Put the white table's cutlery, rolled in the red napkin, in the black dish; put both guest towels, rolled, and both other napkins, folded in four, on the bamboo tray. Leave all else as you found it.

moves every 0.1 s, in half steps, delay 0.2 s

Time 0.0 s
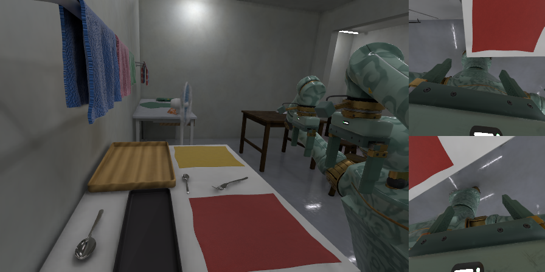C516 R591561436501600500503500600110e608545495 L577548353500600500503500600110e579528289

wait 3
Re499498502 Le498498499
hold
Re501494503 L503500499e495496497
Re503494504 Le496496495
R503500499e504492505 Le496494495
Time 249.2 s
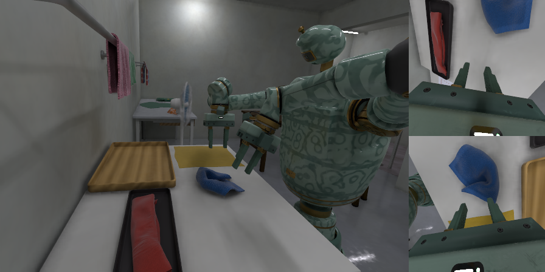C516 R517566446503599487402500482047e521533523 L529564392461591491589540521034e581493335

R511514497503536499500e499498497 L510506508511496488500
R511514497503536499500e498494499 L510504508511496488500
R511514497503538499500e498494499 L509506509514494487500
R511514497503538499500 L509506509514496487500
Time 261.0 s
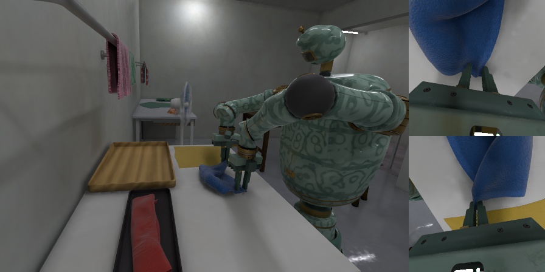C516 R526590465501600493402500482005e528542541 L537597425494600501591505540021e554508362

hold
L501504498500498500497
hold
L500504500500500500497
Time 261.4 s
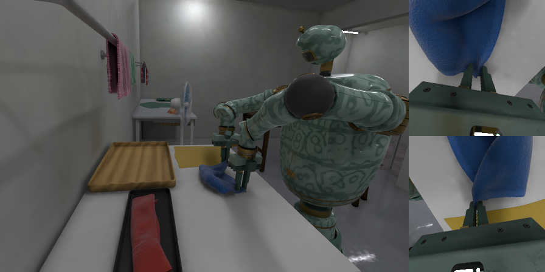C516 R526590465501600493402500482005e528542541 L537597425494600501591505541015e554508362

hold
L501504498500500500497
hold
L500504500500500500497
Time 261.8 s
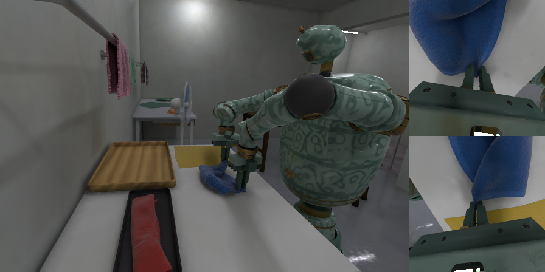C516 R526590465501600493402500482005e528542541 L537597425494600501591505540010e554508362

hold
hold
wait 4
R498492499501498503500 L498490495500504500500
R497484496502498505500 L495476488499508502500
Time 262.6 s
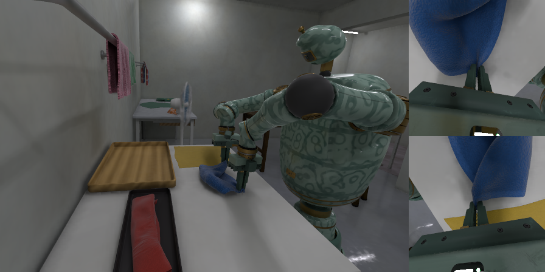C516 R526590465501600493402500482005e528542541 L537597425494600501591505540007e554508362

R497474494501498507500 L493458483501514503497
R495468493502496508500 L490444481500518504500
R491462491501496510500 L488438480499518506500
R487458491500496512500 L485438481499516506500
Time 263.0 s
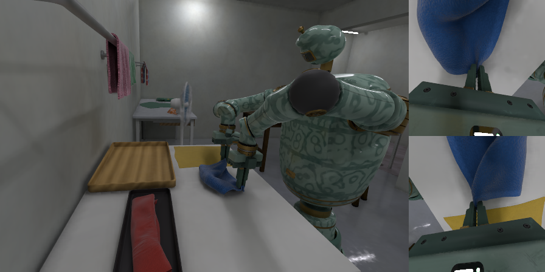C516 R525586464497600494402496480005e526538539 L536590423493600501594507533004e557503358

R482452490498498512500e491476491 L482440483497510510500
R478446490497500514500 L476438485497506514507
R475442491496500516500 L474438488497504514500
R474440490495498518500 L473440487498502517507
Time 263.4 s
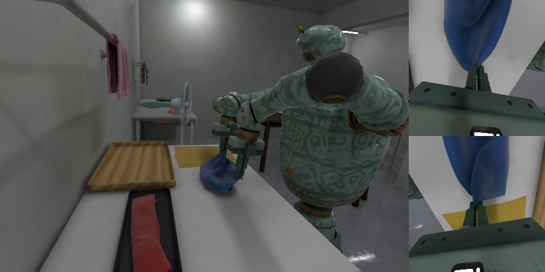C516 R522576462489599493403487478005e524532537 L532577419486599501596514523004e562495354

R472438489495498518500 L471438486497500519500
R472440489495500518500 L472438489498500517500
R469440490495500518500 L469440490498500517500
R466440491495500518500 L467442489497500519500
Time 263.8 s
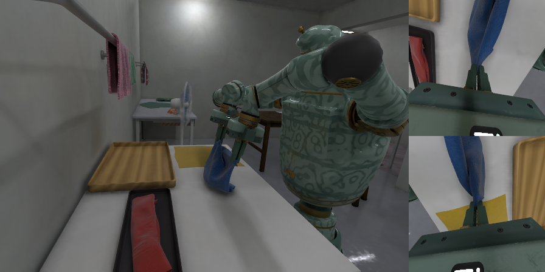C516 R516563460476597489406474478005e523524536 L526563416474596499594526521005e567488352

R465442490495500518500e497480496 L465442490497500519500
R462442491494500519500e498484492 L462442491497500519500
R462442491494500519500e498482492 L462444491497500519500e514476503
R464444492497500519500e498482492 L462444491497500519500
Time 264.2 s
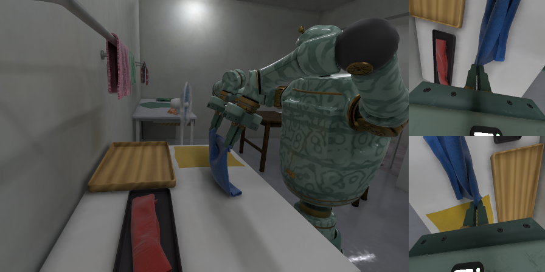C516 R509551457464592485410462479005e522519535 L519550413461592497590539521005e571483351

R462442491497500519500 L462442491497500519500
R460444490495500518500 L460444490497500519500
R457448490494500519500 L456448489496500520500
R453452490496500520500 L454452489496500520500
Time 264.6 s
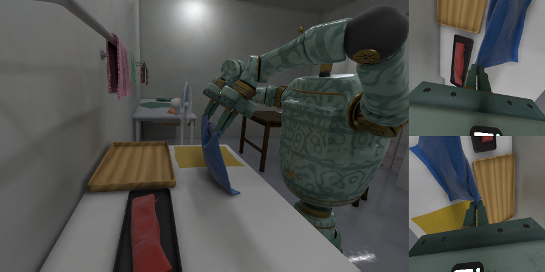C516 R500538455452586483416449481005e522515533 L510538411449586495584551519005e573479352

R448454490496500520500 L449456488496500520500
R445458488496500520500 L445458488496500520500
R445460488496500520500 L443460487496500520500
R447460489496500520500 L445460488496500520500
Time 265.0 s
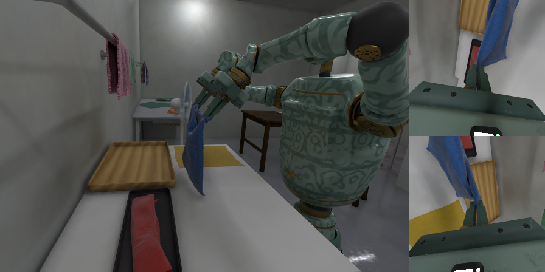C516 R489528453440577479424437483005e521515530 L499528409437577492576563517005e573478352

R457466490495500518500 L457466490497500519500
R472478494497500514500e498516487 L472476494498500512500
R486488497 L486488497
L496496498498500504500
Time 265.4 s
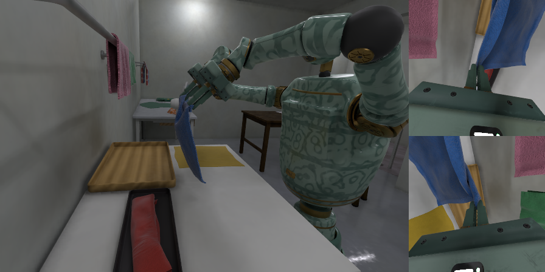C516 R479520450431569477433427485005e521517527 L489520406428568490567573516005e571479353

hold
hold
hold
R500498500
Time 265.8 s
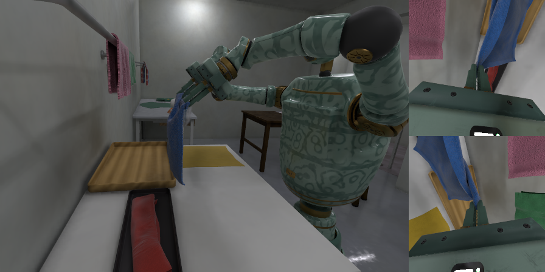C516 R477520450429567477435426485005e521517527 L487519406426566490565575515005e571479353

hold
hold
hold
hold
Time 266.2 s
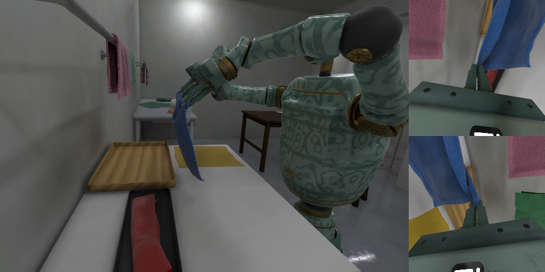C516 R477519450429567477435426485005e521517526 L487519406426567490565575515005e571479353

hold
hold
hold
hold
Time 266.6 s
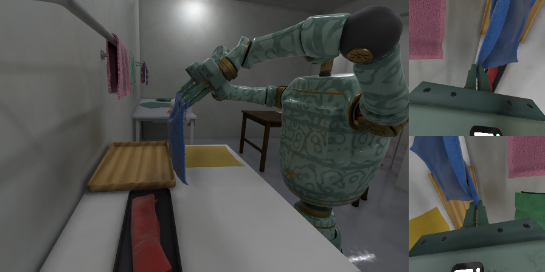C516 R477519450429567477435426485005e521517526 L487519406426567490565575515005e571479353

hold
hold
hold
hold
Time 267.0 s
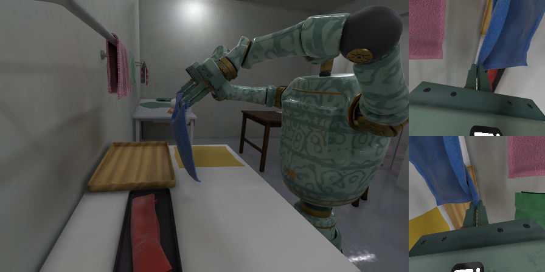C516 R477519450429567477435426485005e521517526 L487519406426567490565574515005e571479353

hold
hold
hold
hold
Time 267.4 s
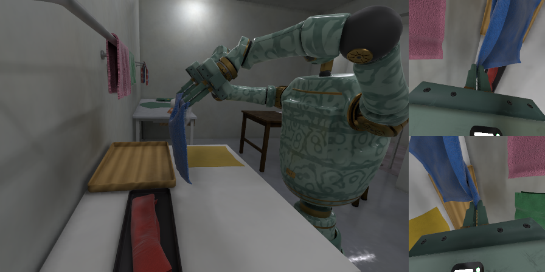C516 R477519450429567477435426485005e521517526 L487519406426567490565574515005e571479353

hold
hold
hold
hold
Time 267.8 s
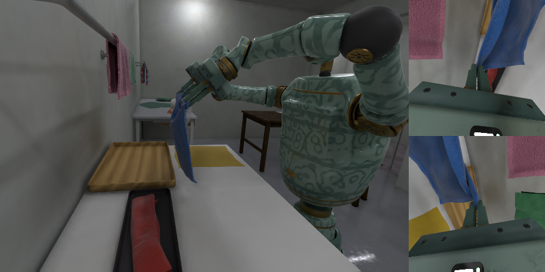C516 R477519450429567477435426485005e521517526 L487519406426567490565574515005e571479353

hold
hold
hold
hold
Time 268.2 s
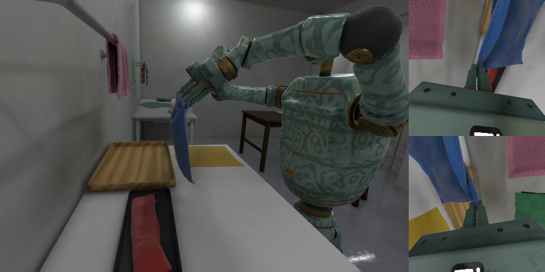C516 R477519450429567477435426485005e521517526 L487519406426567490565574515005e571479353

hold
hold
hold
hold
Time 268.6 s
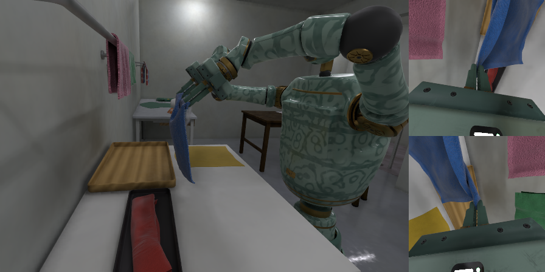C516 R477519450429567477435426485005e521517526 L487519406426567490565574515005e571479353

hold
hold
hold
hold
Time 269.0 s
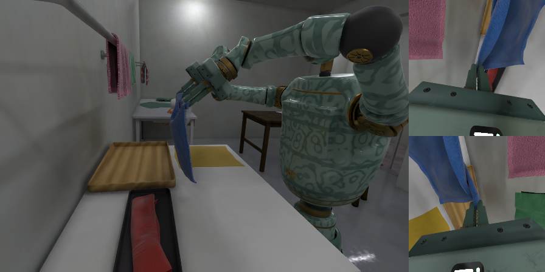C516 R477519450429567477435426485005e521517526 L487519406426567490565574515005e571479353

hold
hold
hold
hold
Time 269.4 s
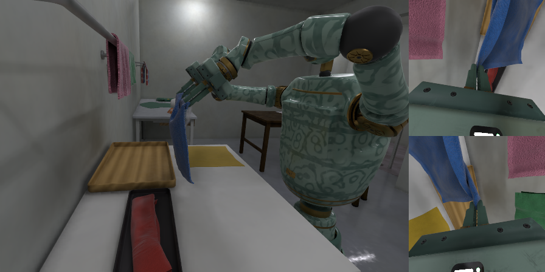C516 R477519450429567477435426485005e521517526 L487519406426567490565574515005e571479353

hold
hold
hold
hold
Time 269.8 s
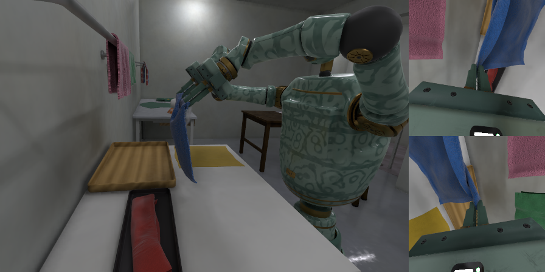C516 R477519450429567477435426485005e521517526 L487519406426567490565574515005e571479353

hold
hold
hold
hold
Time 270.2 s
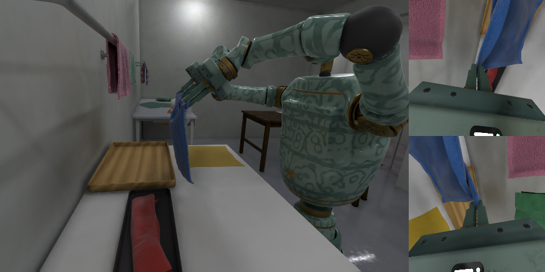C516 R477519450429567477435426485005e521517526 L487519406426567490565574515005e571479353

hold
hold
R502502501500500496500 L500502500502500496500
R500508500500500491500 L499506502503500490500
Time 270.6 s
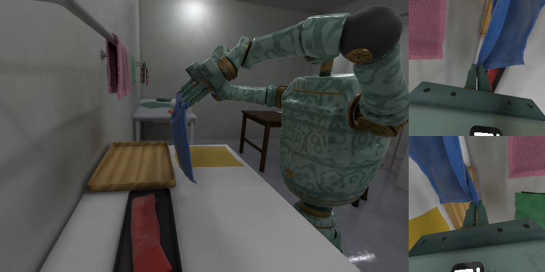C516 R477519450429567477435426485005e521517526 L487519406426567490565574515005e571479353

R498512499503500486500 L497510501504500484500
R498516499505500482500 L498512499503500481500
R498518499504500480500 L498514499504500480500
R498518499504500480500 L498514499504500480500
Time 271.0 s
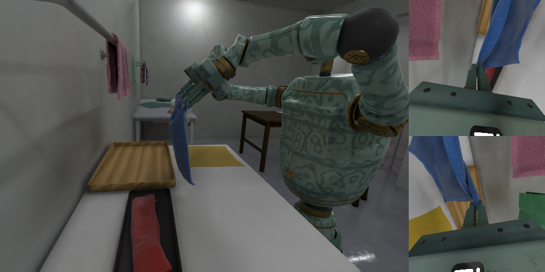C516 R477522450435573478429432484005e520516525 L487521406432573491571568517005e570480355

R497516501504500480500 L498514499504500480500
R498516499504500480500 L498514499504500480500
R498516499505500478500 L498512499505500478500
R498516499505500478500 L498514499505500478500
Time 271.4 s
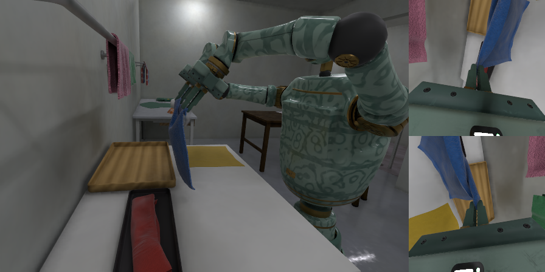C516 R476526450447583481419444482005e520514522 L486525406445583494581555519005e567482357

R500516500504500480500 L498514499506500481500
R499518502504500480500 L500512500504500480500
R498516499503500479500 L498512499504500480500
R498514499504500480500 L497512501504500480500
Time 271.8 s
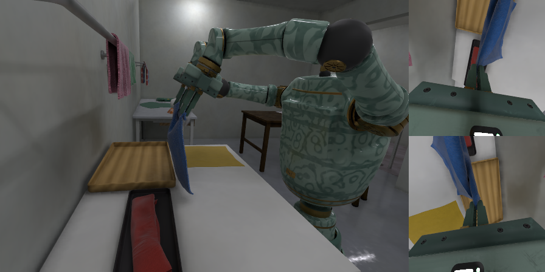C516 R475530450462591485411459480005e520512518 L485528405459591498589541521005e563484361

R500512500504500484500 L500510500504500484500
R500508500501500489500 L502506501501500489500
R502502501501500494500 L503502499501500494500
L502500501
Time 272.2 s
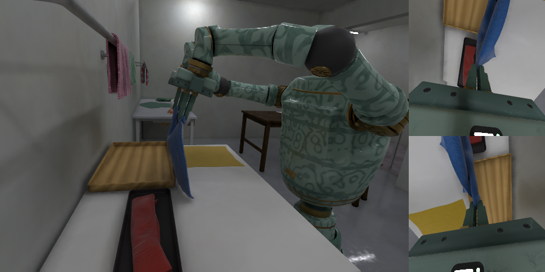C516 R475533449475596487406472479005e520511514 L485531405472596501594528522005e560486365

hold
hold
hold
hold
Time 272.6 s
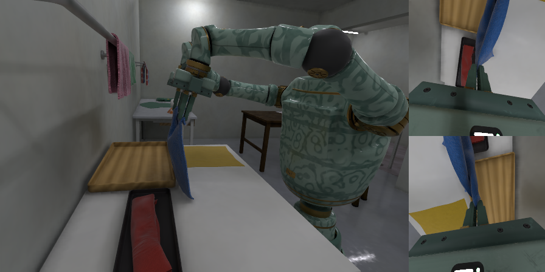C516 R475533449476596488406474479005e520511514 L485531405473596501594526522005e560487365

hold
hold
hold
hold
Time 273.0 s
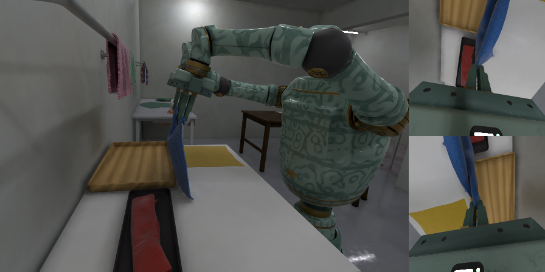C516 R475533449476596488406474479005e520511514 L485531405473596501594526522005e560487365

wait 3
R504506502 L504504500
R508516502 L508510502
R512526502 L512518502
R516530504 L516524504
R522530505 L523524504
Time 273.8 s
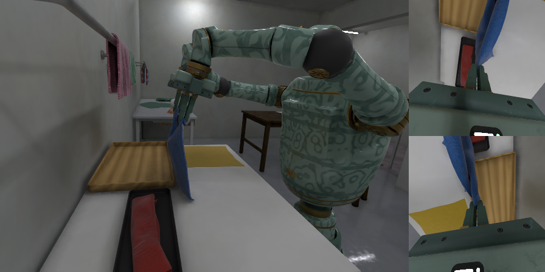C516 R476536449476596487406474479005e520513516 L486532406473596501594526521005e560487363

R531524506 L531520506e511494483
R541518509501500498500 L541514509501500498500
R549512511500500496500 L548510512
R549510511 L549512511500500496500
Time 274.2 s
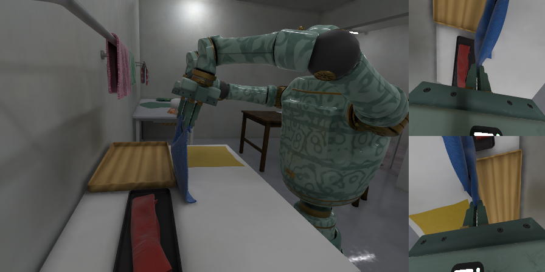C516 R481542451476596487406474479005e520517521 L491538407473596501594526522005e563487359

R549512511500500496500 L549516511
R549516511 L549518511500500496500
R547518510502498496500e504508518 L549520511500500496500
R547520510503498495500e503510515 L549522511503500495500
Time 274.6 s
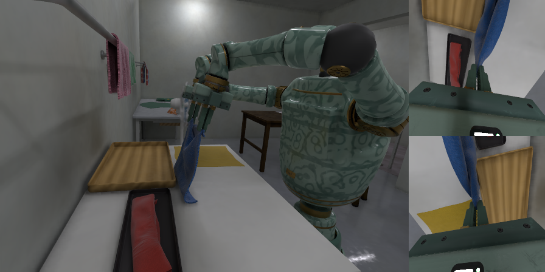C516 R492545453478597488405476479005e521517527 L501541409475597501595524522005e566485355

R547520510501500494500 L546524511503500495500
R547524510502500492500 L543526510501500494500
R544526511502500492500 L543528510502500492500
R544528511502500492500 L543530510502500492500
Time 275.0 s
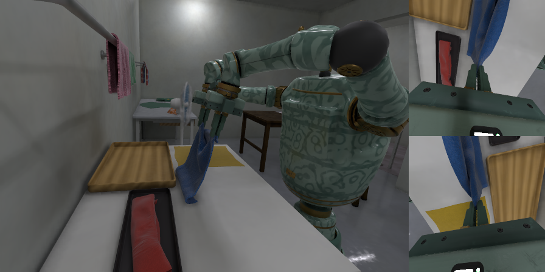C516 R502550456481598489405479478005e521518531 L512546411478598502595521522005e568486353

R544530511502500492500 L541532509500500491500
R544528511500500491500 L539532508500500491500
R542528511500500491500 L538530509502500492500
R535522508501500494500 L532524508502500492500
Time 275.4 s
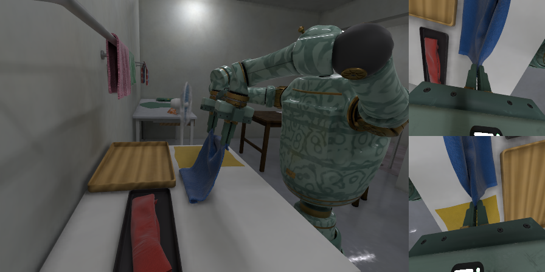C516 R511556458487599490404485478005e522521534 L520553413484599503596515522005e568487351

R527516505502500496500 L522518505
R514508503502500496500 L512508502
hold
hold
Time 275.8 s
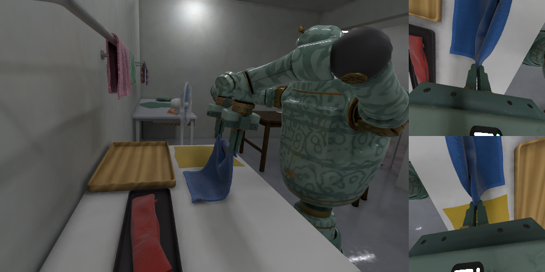C516 R518561460491599491403489478005e523522536 L526558415488599504597511523005e567489351

hold
hold
hold
hold
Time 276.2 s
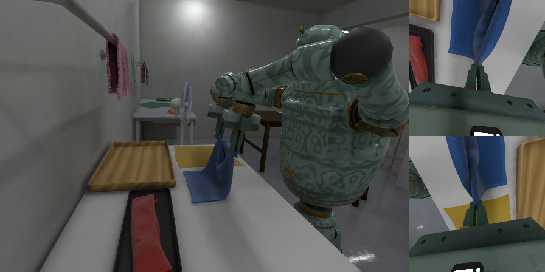C516 R518561460492599491403490478005e523522536 L526558415488599504597511523005e567489351

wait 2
R510506503500502496500 L508508502501500498500
R518514505500504491500e502514501 L519516503502500496500
R527524508503508486500 L527524505502500496500
R536530508503510481500 L532532508501500494500
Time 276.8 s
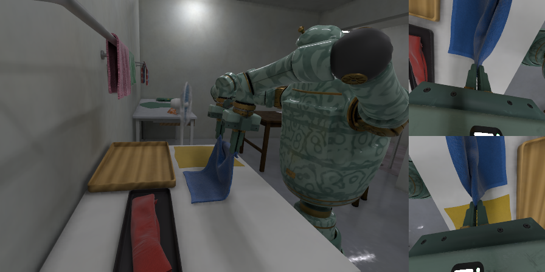C516 R519562460494599491403492479005e523523536 L527559415489599505597510522005e567489350

R540532510503510481500 L536536508501500494500e496508500
R540532510504510480500 L536534508501500494500
R542532511503510479500 L536534508501500494500
R540532510503510479500 L536534508501500494500
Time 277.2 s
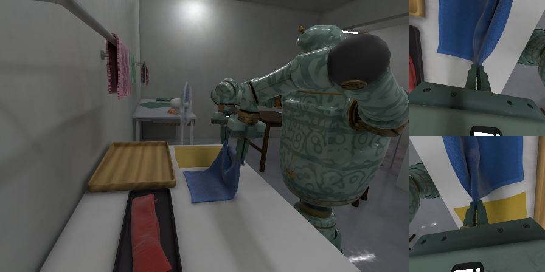C516 R526568462506600494401505486005e524527537 L534567417493600506597506523005e566492350

R540532510503510479500 L536534508501502494500
R538532509503512479500 L537534507502500492500
R540534510503514479500 L537536507502500492500
R537534511502516476500 L536534506501500494500
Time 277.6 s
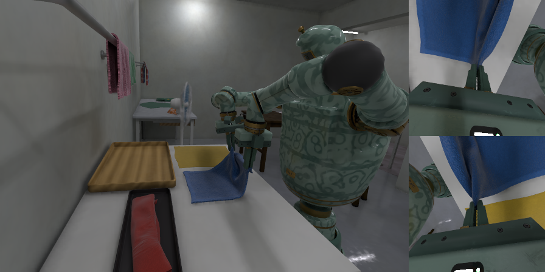C516 R535576464522597495403521494004e525532540 L542574418497600506598501522004e565495350

R537532511500518475500 L535534508501500494500
R537532511499518477500e520540522 L535534508501500494500
R535532510499518477500 L534534505501500494500
R534532509500518475500 L532532504503500495500
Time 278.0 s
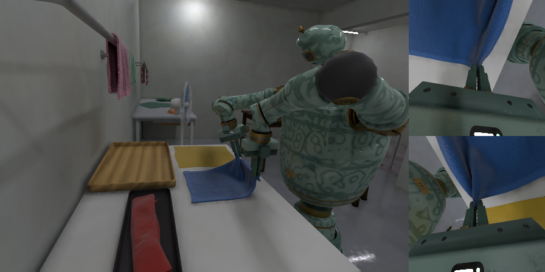C516 R543583467538592493408538506004e528539544 L549582420502600507597496522004e563500351

R532530508500518475500 L528528504503500495500
R529528509499518477500 L521526503501500494500
R520522509499516481500 L517520502
R514514508499510486500 L511514501499500497500
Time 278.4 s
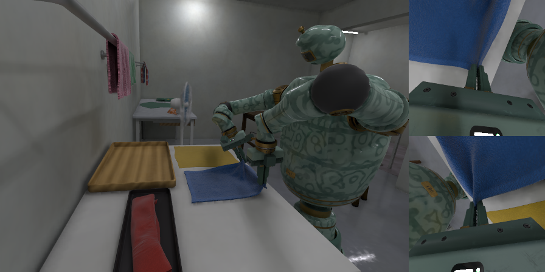C516 R550590469553584486418555518004e533546549 L556589421507599509597492522004e561505351

R508506502499504493500
L503502499
hold
hold
